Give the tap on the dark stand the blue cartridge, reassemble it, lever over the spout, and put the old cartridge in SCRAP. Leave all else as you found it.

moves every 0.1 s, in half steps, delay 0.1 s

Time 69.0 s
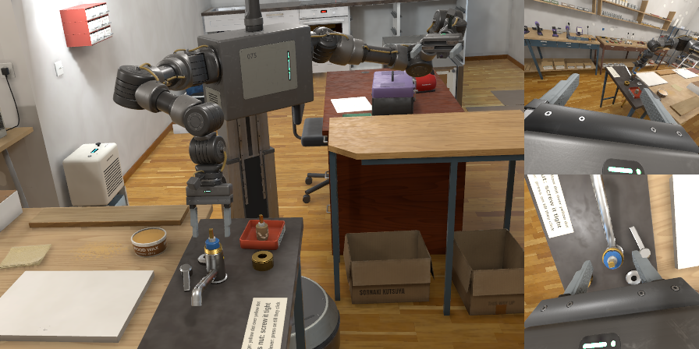C521 R458663574496595470401499512071e412576624 L625583686445517418418504557110e642608791

R510446505504498500500
R527456510508494500500
R547474517512492499500
R570498526514490499500e559484488
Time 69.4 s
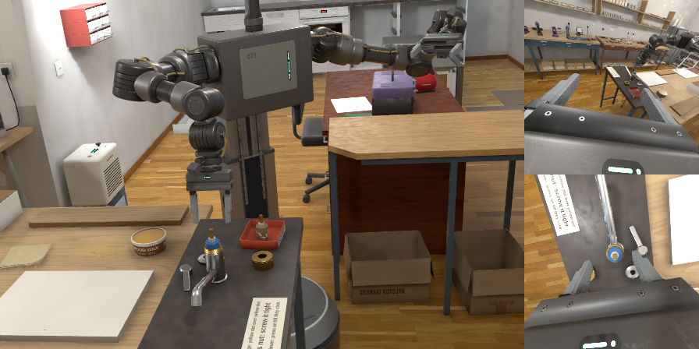C521 R460654575497596472400499510071e413571625 L624583686445517418418504557110e642608791

R586520531514490501500e577486487
R590540532516488501500e585500487
R582558533518486499500e581524487
R566574528518486499500
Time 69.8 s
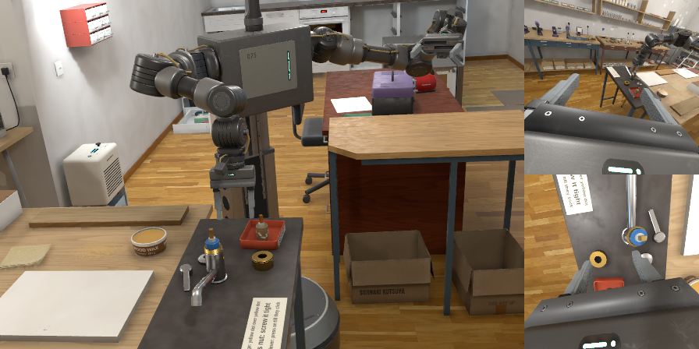C521 R476657581498598482400499502071e428569622 L625583686445517418418504557110e642608791

R547584519516488499500
R531586512514490499500
R517578509512490499500
R508564507510492499500
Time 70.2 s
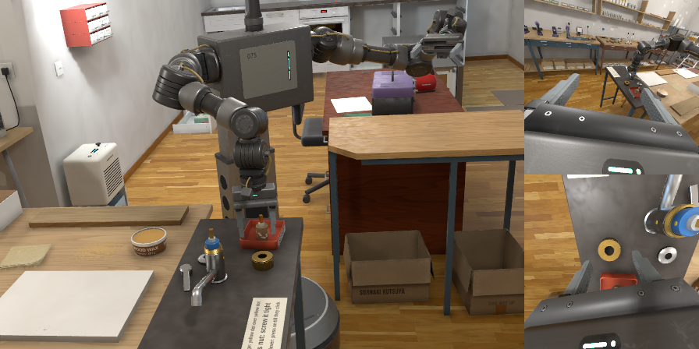C521 R487673585499600494400499493071e441579621 L625583686445517418418504557110e642608791

R502550506508494500500
R502532504506496500500
R500516500
hold
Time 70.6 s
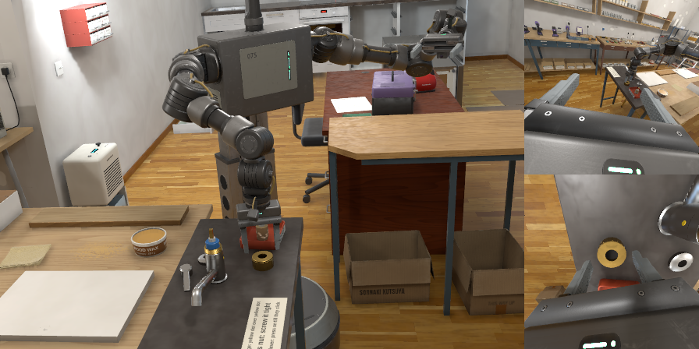C521 R488684586500600500401500489071e446586621 L625583686445517418418504557110e642608791

hold
hold
hold
R500512500
R500528500500500498500
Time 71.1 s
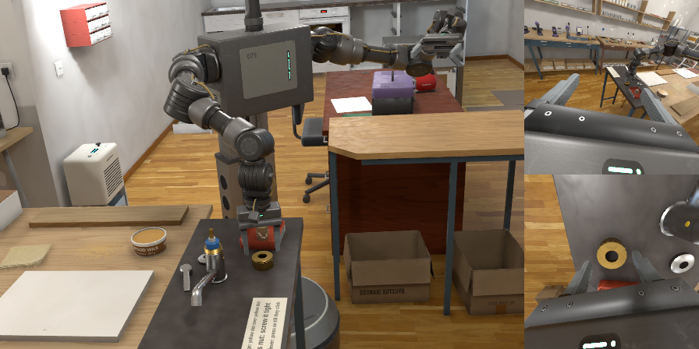C521 R488685586500600500401500488071e446587621 L625583686445517418418504557110e642608791

R498538500
R498536498
R500528498
R500522500
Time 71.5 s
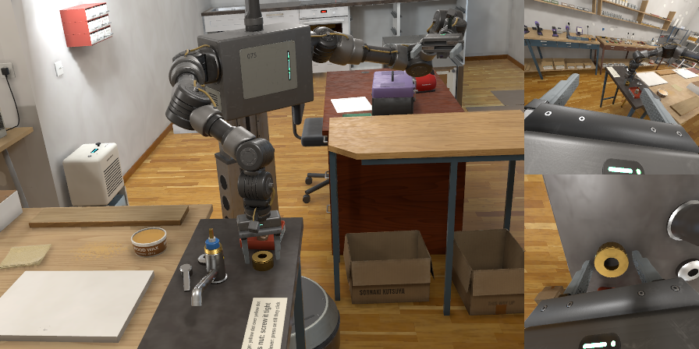C521 R488692586500600500401500489071e447591621 L625583686445517418418504557110e642608791

R500512500
hold
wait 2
R498500500500500500460
R500500500500500500460
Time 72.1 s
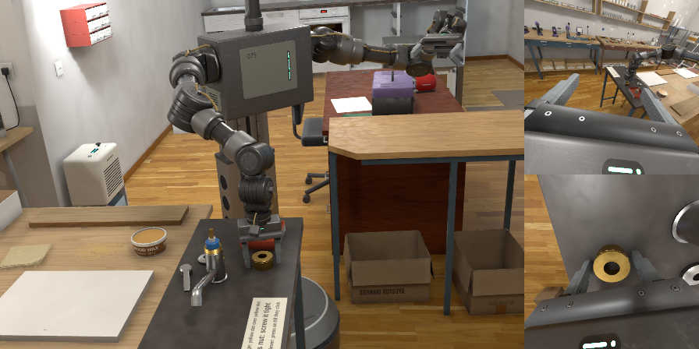C521 R488694586500600500401500488071e448593621 L625583686445517418418504557110e642608791

R500500500500500500460
R500500502500500500460
R500500502500500500490
R500500500500500500490
R500488500500498500490
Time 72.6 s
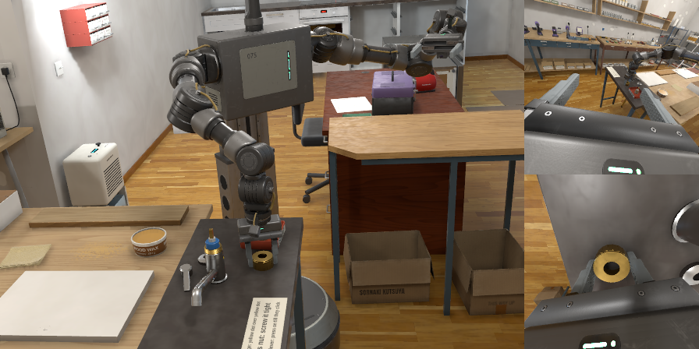C521 R488694586500600500401500488055e448593621 L625583686445517418418504557110e642608791

R498468500498496500500
R496440498498492500500
R492416497500486500500
R486402495502480500500
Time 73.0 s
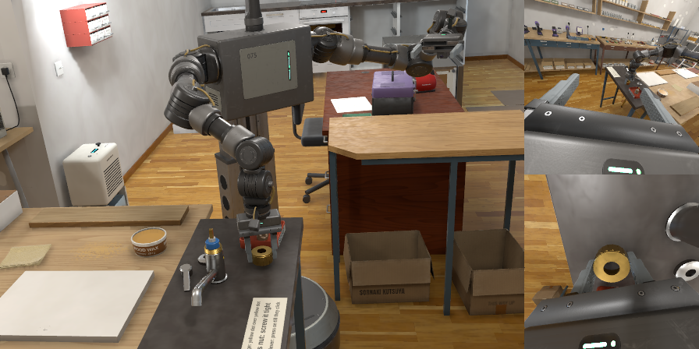C521 R488688586500600499401500486055e445589621 L625583686445517418418504557110e642608791

R473398492502476500500
R461400486500476500500
R447408481500476500500
R432416476500476500500
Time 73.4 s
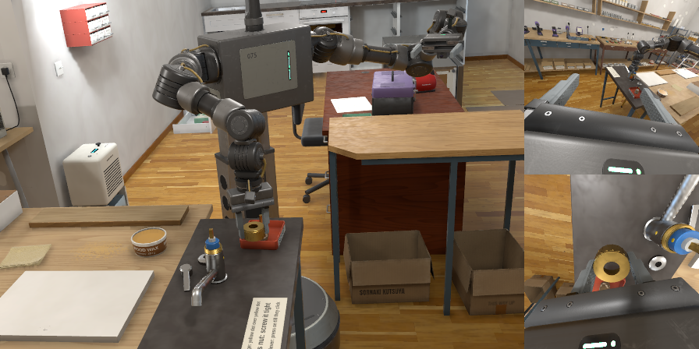C521 R483668584501600500404501471055e439576621 L625583686445517418418504557110e642608791

R422430473502476500500
R420444469500478500500
R424462471500480502500
R436486476500482502500
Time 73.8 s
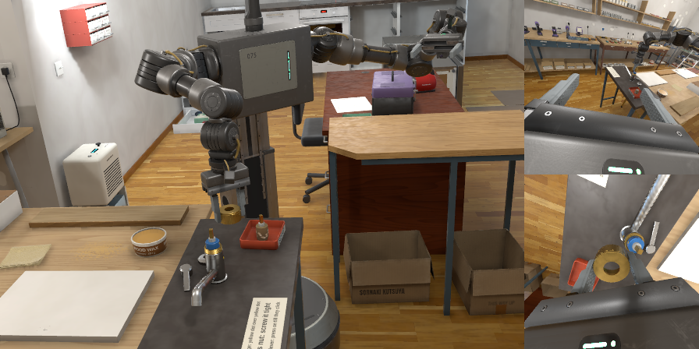C521 R468653579501600500411501455055e429566623 L625583686445517418418504557110e642608791

R455514483500486500500
R473538490500490500500
R488554495500494500500
R496554498498496500500
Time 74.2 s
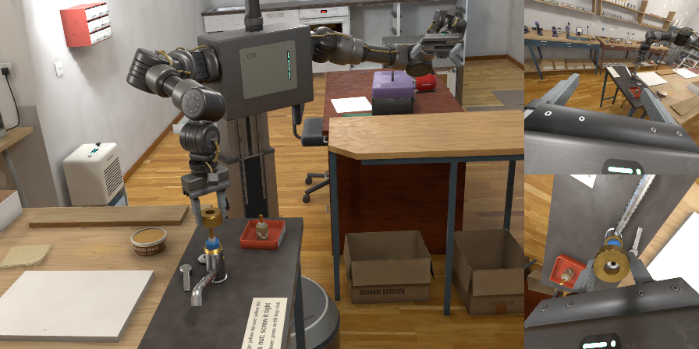C521 R458655575501600501416501446055e424567623 L625583686445517418418504557110e642608791

R500546500
R502528502
R500512502500500500500
hold
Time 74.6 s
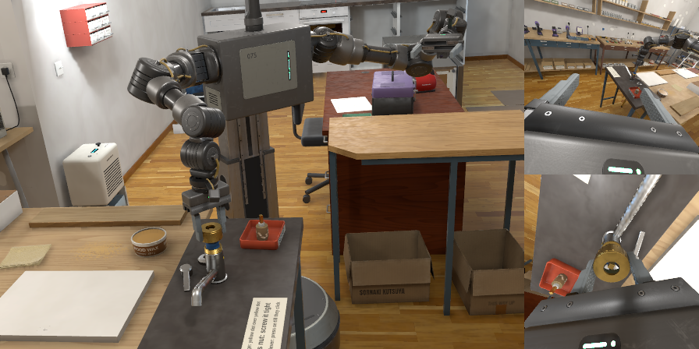C521 R458664574501600500417500444055e424572622 L625583686445517418418504557110e642608791

hold
hold
R502502500
R502508498
R502518500
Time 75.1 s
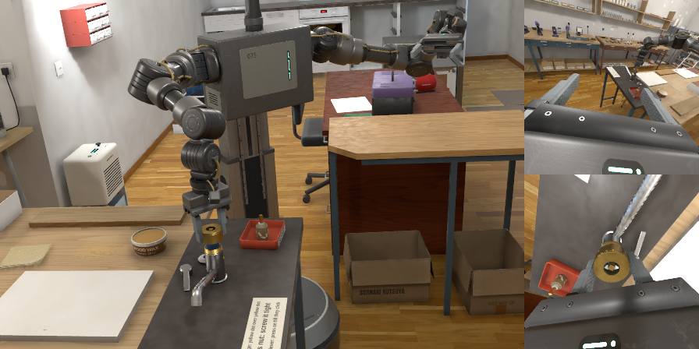C521 R458665575500600500417500444055e425573622 L625583686445517418418504557110e642608791

R500526500
R500528500
R498526500500504500500
R500516500500518500500
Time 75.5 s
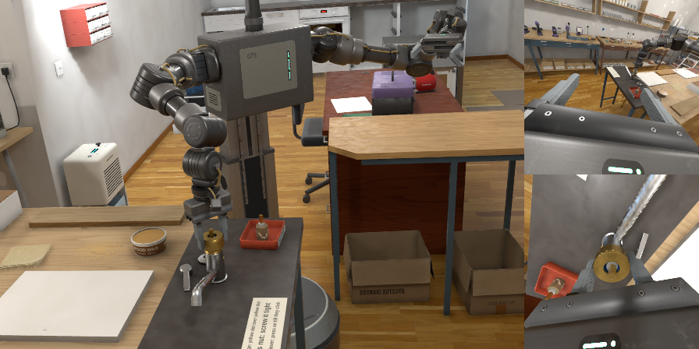C521 R458670575500600500417500444055e426576622 L625583686445517418418504557110e642608791

R500506500500536500500
R500502500500568500500
R500502500500596500500
R500502500500610500500
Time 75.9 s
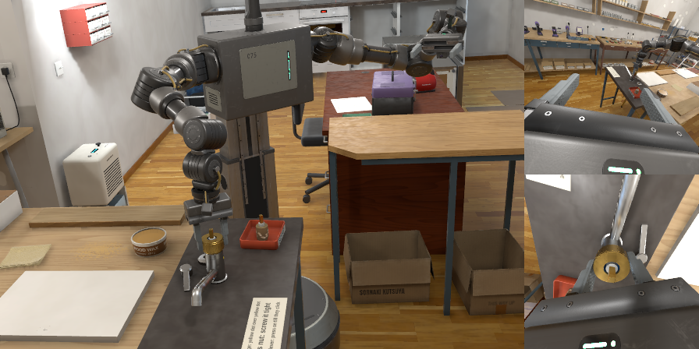C521 R458671574500600500403500475055e426578621 L625583686445517418418504557110e642608791

R500502500500614500500
R500502500500616500500
R502502500500616500500e498512500
R502502500500616500500e500502500
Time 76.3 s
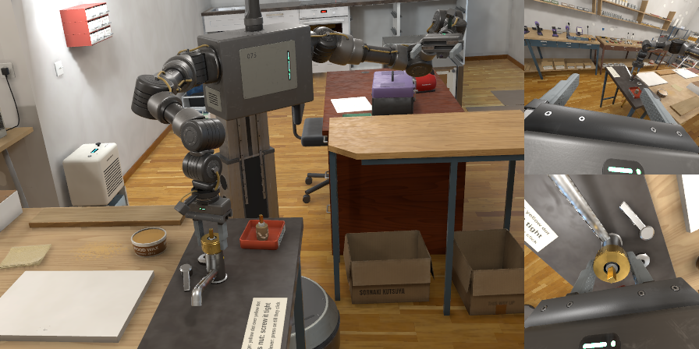C521 R458671574500600500414500552055e424583621 L625583686445517418418504557110e642608791

R502502500500616500500e502496500
R502502500502614500500e504496498
R502502500502614500500e504496498
R502502500502614500500
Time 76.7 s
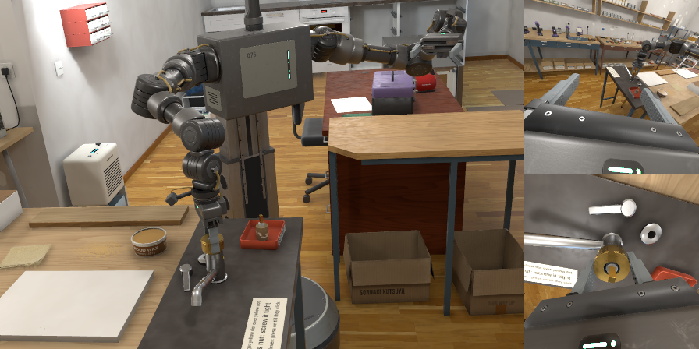C521 R458671575500600500478500598055e424582621 L624583686445517418418504557110e642608791

R502502500502614500500e502504500
R502502500502616500500e502504498
R502502500502616500500e504496498
R502502500502616500500
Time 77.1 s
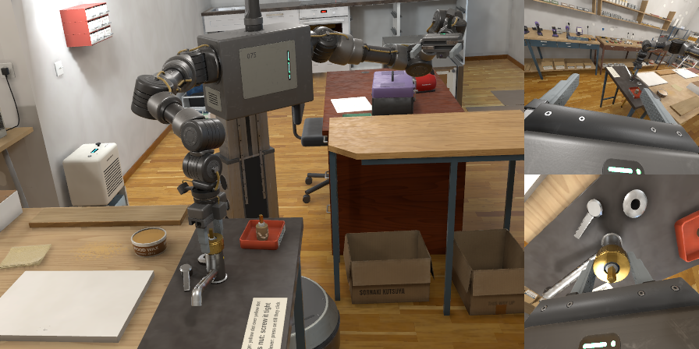C521 R458671575500600500555500583055e424583622 L624583686445517418418504557110e642608791

R502502500502614500500e504496498
R502502498502614500500
R502502498500614498500e502500500
R502502498500614498500 Le500500500
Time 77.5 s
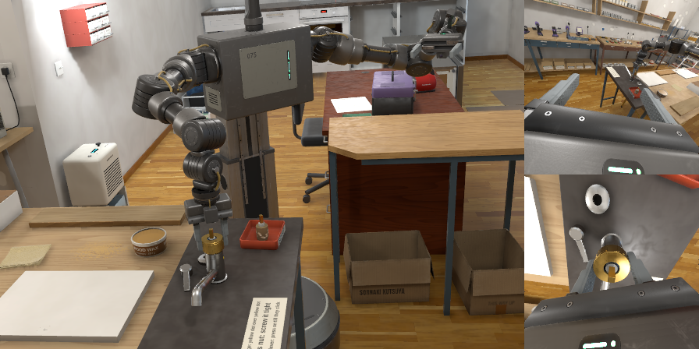C521 R458671575500600500598500518055e425583621 L625583686445517418418504557110e642608791

R502502498500606500500e498508498
R502502498500570500500
R502500498500530498500
hold
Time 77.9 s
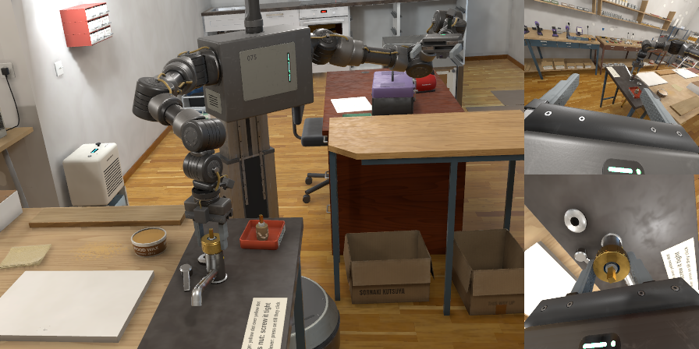C521 R458672575500600500591500459055e424584621 L625583686445517418418504557110e643609790

hold
R500502498500498500510
hold
hold
R500500500
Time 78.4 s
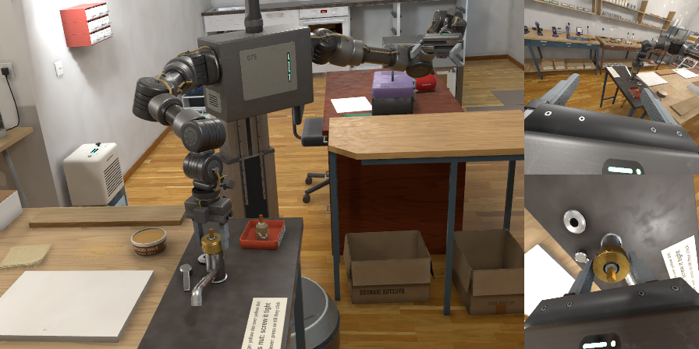C521 R458672575500600500591500458065e425584621 L625583686445517418418504557110e643609790

R500498500500498500500
R498498502500484500500
R500498502500464500500
R500498500500432498500
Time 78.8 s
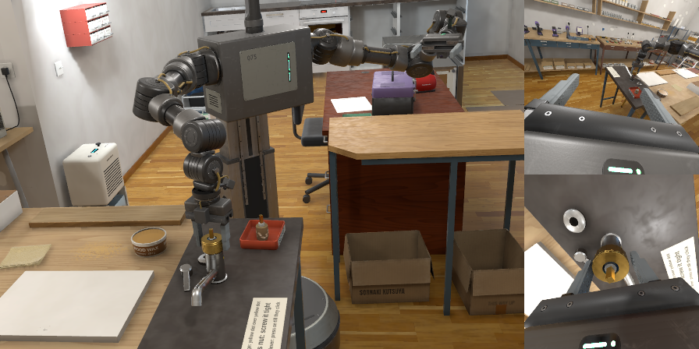C521 R458672574500600501592500462065e425584621 L625583686445517418418504557110e643609790

R500498500500404498500
R498500500500388500500
R500500500498384500500e504474500
R500500500500382500500
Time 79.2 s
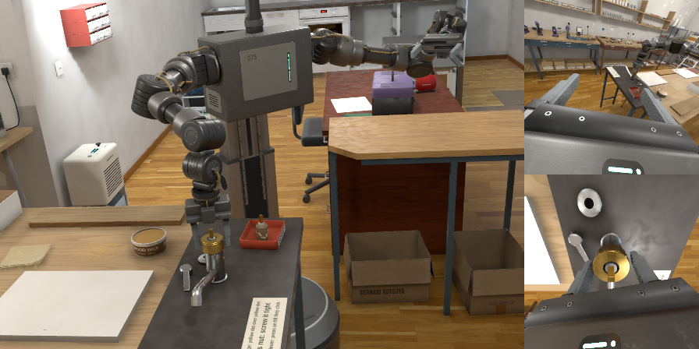C521 R458671575500600501598500520065e424582621 L625583686445517418418504557110e643609790

R500498502500382500500
R500500502500384500500
R500500500500386500500e496500500
R500500500500386500500
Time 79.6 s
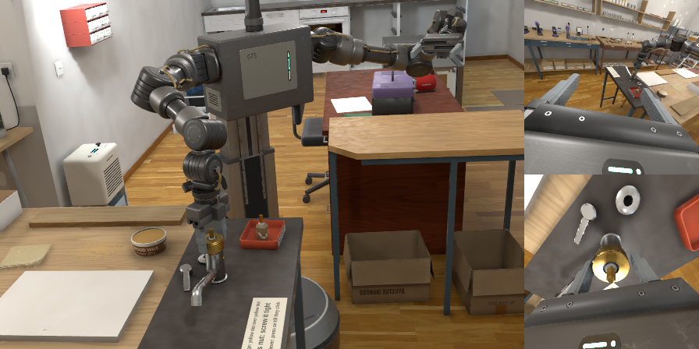C521 R458671575500600500551499586065e426578622 L625583686445517418418504557110e642608791

R498502500500384500500e496506500
R500498498500384498500
R498500500500384500500e498500500
R500498500498384500500
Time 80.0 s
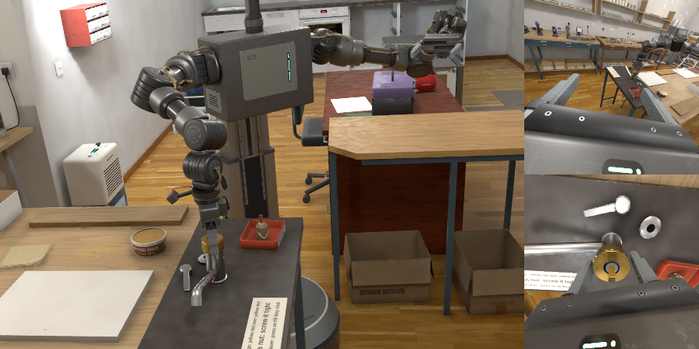C521 R458672575500600501473499596065e426578622 L625583686445517418418504557110e643609790

R500500502500384500500e498500500
R500500500500384500500e498502500
R500500500500384500500e498504500
R500500500500384500500
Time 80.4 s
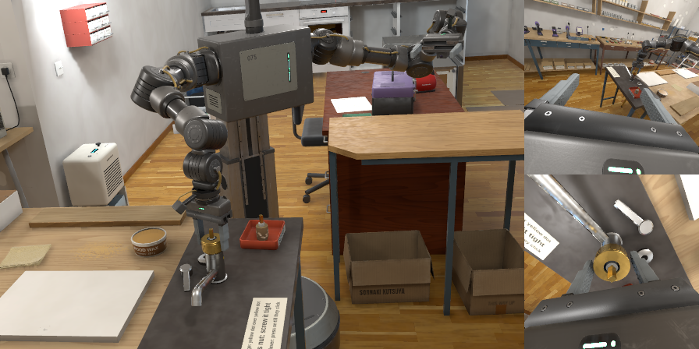C521 R458671575500600500411500547065e426578622 L625583686445517418418504557110e643609790

R500500500500384500500e498500500
R500500500500384498500
R498500500500382498500e496502500
R500498500500382500500e498500500
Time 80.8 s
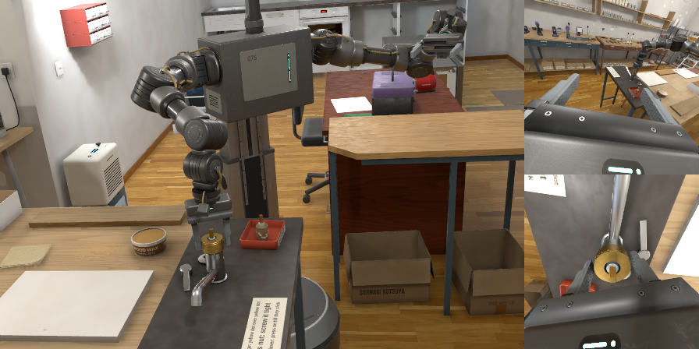C521 R458672575500600500405500468065e426578622 L625583686445517418418504557110e643609790

R500500500500384500500e498502500
R500500500500384500500e500500500
R500500500500384500500e498500500
R500500500500384500500
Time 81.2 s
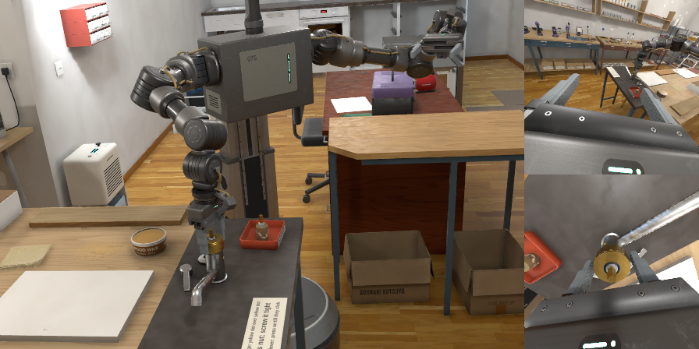C521 R458671575500600500459500409065e426578622 L625583686445517418418504557110e643609790

R500500500500384500500e500498500
R500498500500384498500
R498500500500392500500
R500500500500428500500
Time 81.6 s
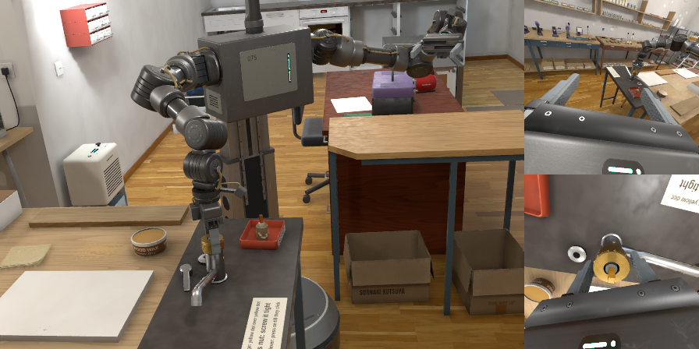C521 R458671575500600500538500408065e426577622 L625583686445517418418504557110e643609790

hold
hold
R500500500500500500500
hold
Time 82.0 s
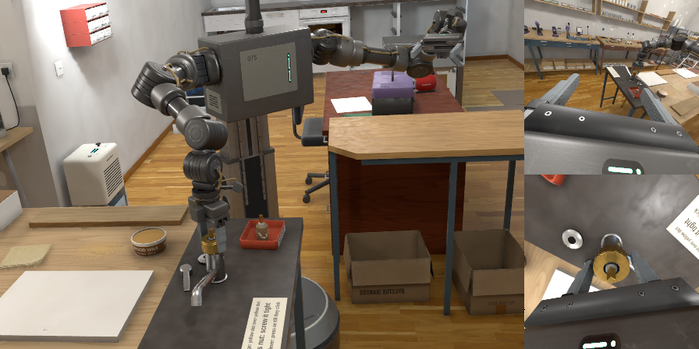C521 R458672575500600500565500424065e427575622 L625583686445517418418504557110e643609790

R500500500500500500460
R500500500500500500460
R500500500500500500460
R500500500500500500460
R500500500500500500490
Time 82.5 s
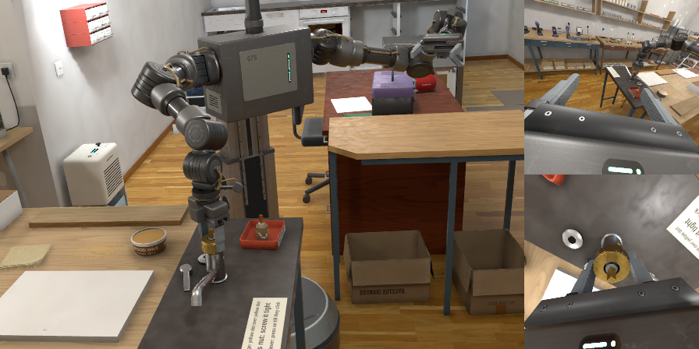C521 R458672575500600501565500424055e427575622 L625583686445517418418504557110e643609790

R500500500500500500490
R500500500500502500490
R500500500500516500500
R500500500500536500500
R500500500500570500500
R500500500500598500500
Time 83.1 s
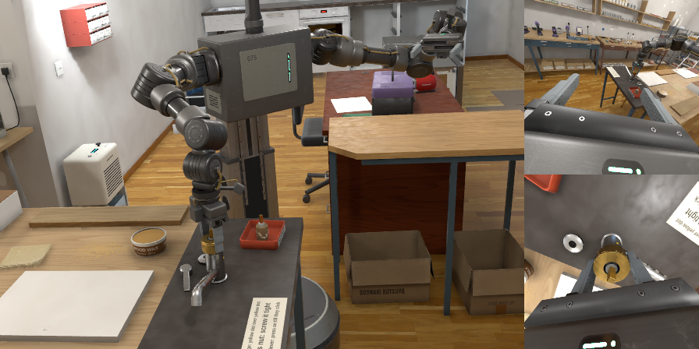C521 R458672575500600500552500414055e427576622 L625583686445517418418504557110e643609790

R498500500500612500500
R498500500500614500500
R498500500500616500500
R500500500500614500500
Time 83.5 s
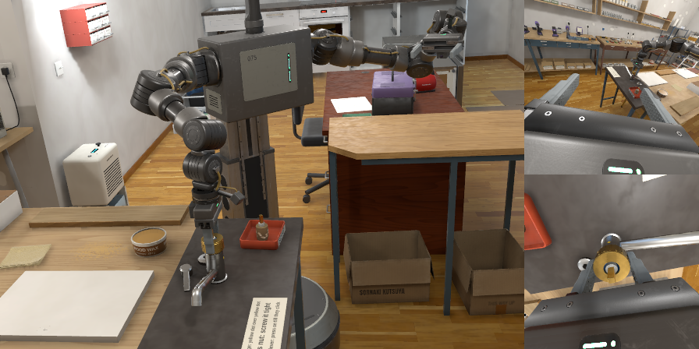C521 R458672575500600500477500403055e425580622 L625583686445517418418504557110e643609790

R500500500500614500500e498514500
R500500500500616500500e500504500
R500500500500616500500
R500500502502616500500e502498500
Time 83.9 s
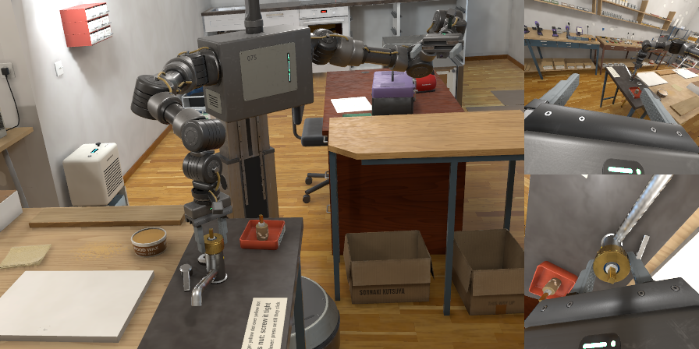C521 R458672574500600500414500449055e424583622 L625583686445517418418504557110e643609790

R500500502502616500500
R500500502502614500500e500498498
R500500502502614500500
R500500502502616500500e504494500
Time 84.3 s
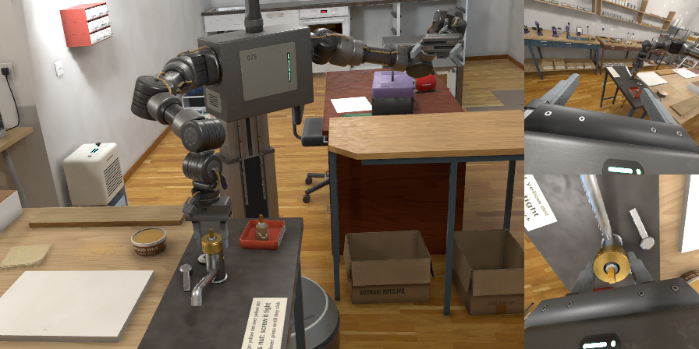C521 R458672574500600500404500527055e424583622 L625583686445517418418504557110e643609790

R500500502502616500500
R500500502500614500500e500494500
R500500500500616500500
R500500500502614500500e504500500
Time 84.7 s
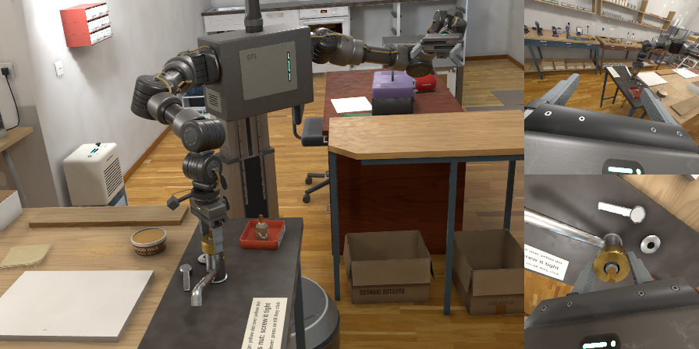C521 R458672575500600500454500589055e424583622 L625583686445517418418504557110e643609790

R500500500502614500500e502498498
R500500500502616500500
R500500500502616500500e500500498
R500498500502616500500
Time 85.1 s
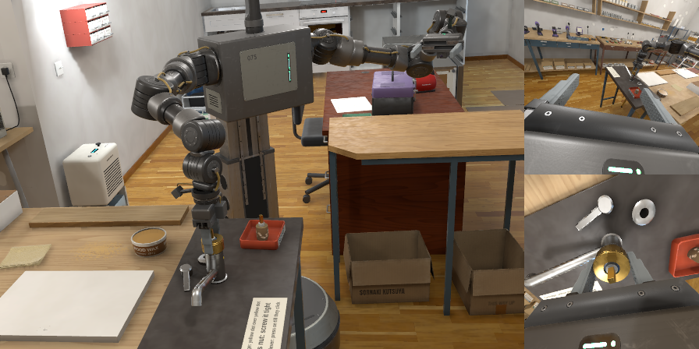C521 R458672575500600500532500595055e424583622 L625583686445517418418504557110e643609790

R500498500502614500500e502494498
R500498500500614500500e500494500
R500498500500614500500e500496500
R500498500502614500500
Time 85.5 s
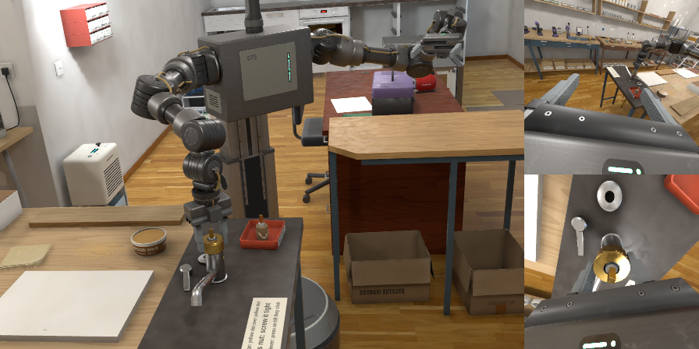C521 R458672575500600500591500542055e424583622 L625583686445517418418504557110e643609790

R500498500500616500500e498510498
R500498500500608500500
R500498500500572500500
hold
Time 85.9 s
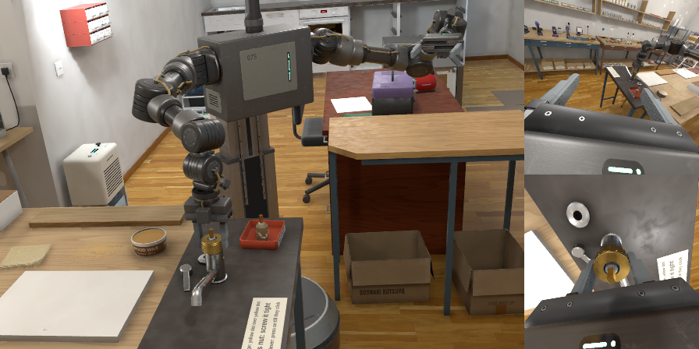C521 R458672575500600500595500468055e424585622 L625583686445517418418504557110e643609790

hold
R500498500500500500500
R500498500500500500510
hold
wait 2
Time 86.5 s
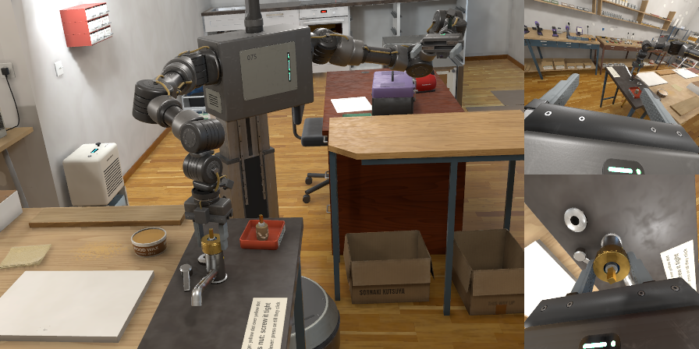C521 R458672575500600500593500462056e424586622 L625583686445517418418504557110e643609790

R500500500500496500500
R500502500500484500500
R500502500500464500500
R498500500500432500500
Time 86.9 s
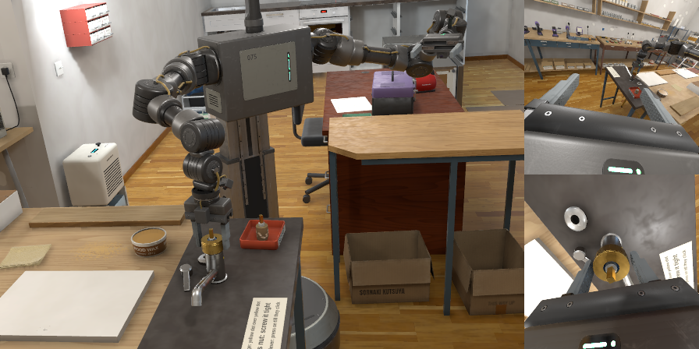C521 R458672575500600500594500467065e424585621 L625583686445517418418504557110e643609790

R498500500500404500500
R500500500500390500500e506476500
R500500500500386500500
R500498502500384500500
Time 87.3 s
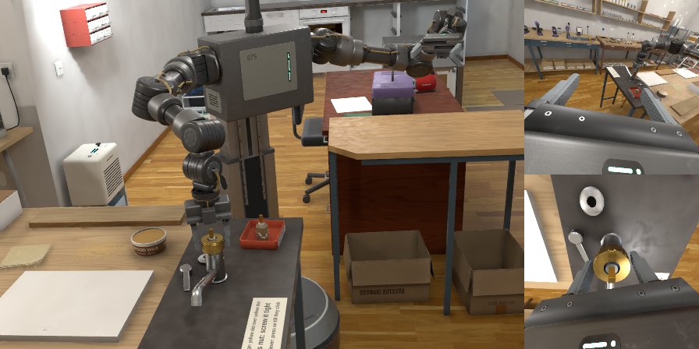C521 R458672574500600500597500525065e424583621 L625583686445517418418504557110e643609790

R500500502500386500500
R500500500500386498500
R500500500500386498500
R500498500500386500500
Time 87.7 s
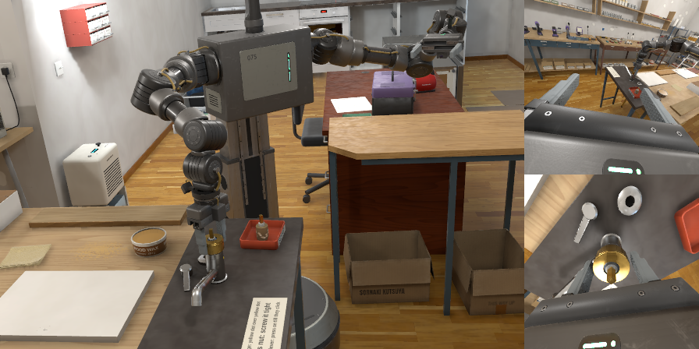C521 R458672575500600500549500587065e425579622 L625583686445517418418504557110e643609790

R500498500498386500500e500500500
R500500500500386500500
R498502500500386500500e500502500
R500500500500386500500e500502500
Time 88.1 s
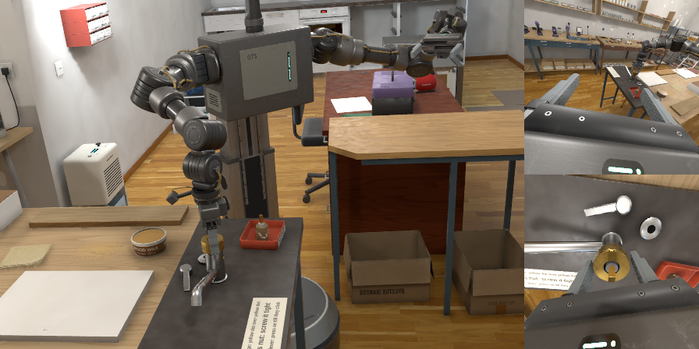C521 R458672575500600500470500596065e426578622 L625583686445517418418504557110e643608790

R500500500500386500500e498504500
R500498500500386500500
R500500500500386500500e500498500
R500498500500386498500
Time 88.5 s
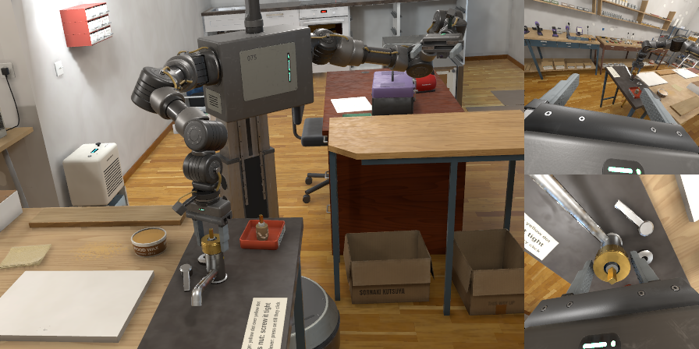C521 R458672575500600501411500545065e426578622 L625583686445517418418504557110e643609790

R500500500500386498500e494502500
R500500500500386500500e496502500
R498502500498386500500e496504500
R500500500500386500500e498500500
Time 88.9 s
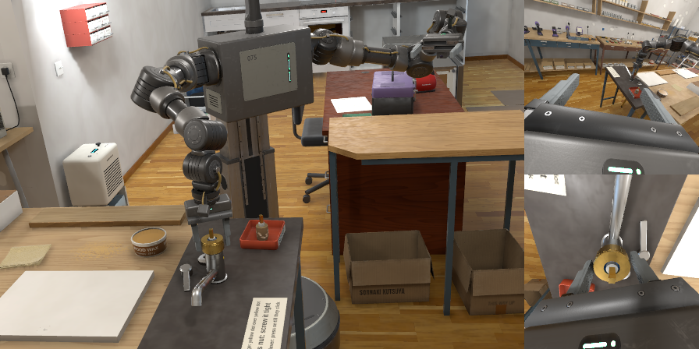C521 R458672575500600501406500467065e426578622 L625583686445517418418504557110e643609790

R500498500500386500500e498500500
R500500500500386500500
R500498500500384498500e498500500
R500500500500384498500
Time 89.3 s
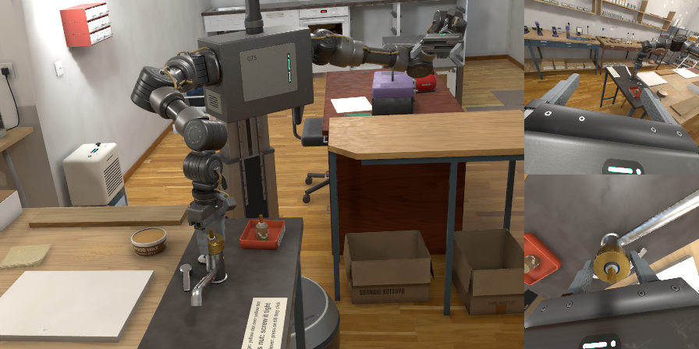C521 R458672575500600500458500409065e426578622 L625583686445517418418504557110e643609790

R498500500500386500500e498502500
R500500500500386500500
R500500500500392500500
R500498500500428500500
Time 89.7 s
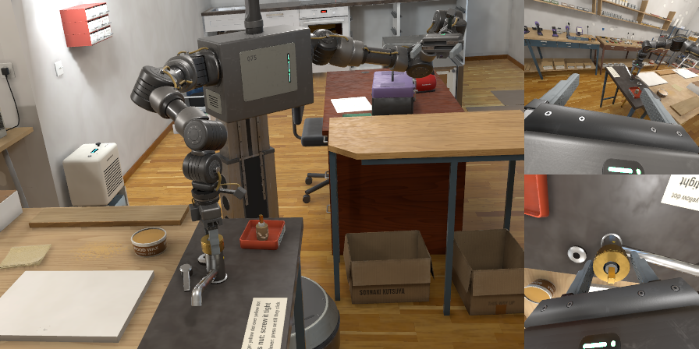C521 R458672575500600500536500407065e426578622 L625583686445517418418504557110e643609790

R500500502
hold
hold
R500500500500500500460
